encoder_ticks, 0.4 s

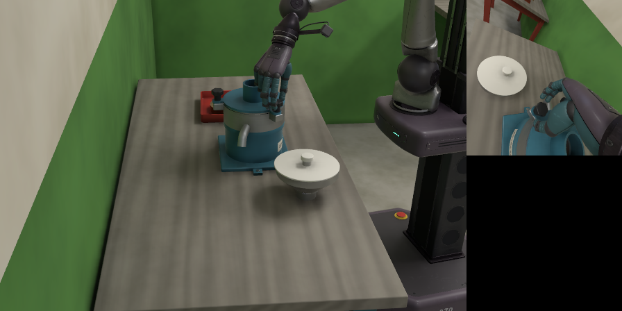R joints -29 15 -26 94 40 49 -60, 544 148 194, 0 0 -100, 70 71 0, 45, tips 15 17 124, 23 77 125, 7 77 125, -10 41 66, -21 39 60. Torso joints 491. Base. Camera 996 1455 784, -22 -85 -48, -97 25 0
1717,2219,1754,3112,2500,2607,1366,45,15,17,124,23,77,125,7,77,125,-10,41,66,-21,39,60,491,0,0,2048

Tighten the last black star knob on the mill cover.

1716,2218,1754,3113,2499,2607,1367,29,15,25,125,23,68,125,7,68,125,-10,41,66,-21,39,60,491,0,0,2048
